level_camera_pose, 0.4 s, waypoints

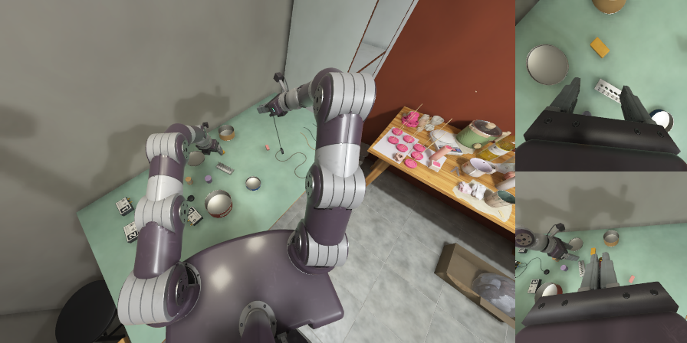R 17 460 633, -65 58 48, 59 0 80, 8. L -237 708 607, 6 93 37, 99 0 -16, 73. Base. Camera 841, 0 83 56, 100 0 0
R504615408435558548559500580008 L441677402506593537599500484073 B500500500

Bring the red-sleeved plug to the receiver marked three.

R501615402434561544555498584000 L438676396512593535594500467080
